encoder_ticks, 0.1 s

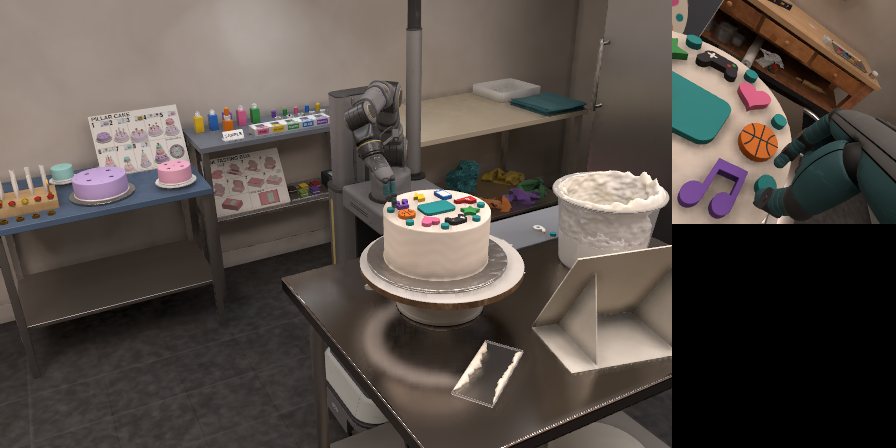R joints 33 29 -9 63 32 60 -31, 539 -271 291, 5 18 -98, 97 -25 0, 14, tips 13 21 105, 13 58 106, 5 36 61. Torso joints 593. Base. Camera 1787 -978 895, -83 37 -42, 43 90 -4
2423,2372,1947,2770,2414,2733,1699,14,13,21,105,13,58,106,5,36,61,593,0,0,2048

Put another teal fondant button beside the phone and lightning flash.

2393,2289,1958,2839,2393,2753,1685,14,13,20,105,13,58,106,5,36,62,593,0,0,2048
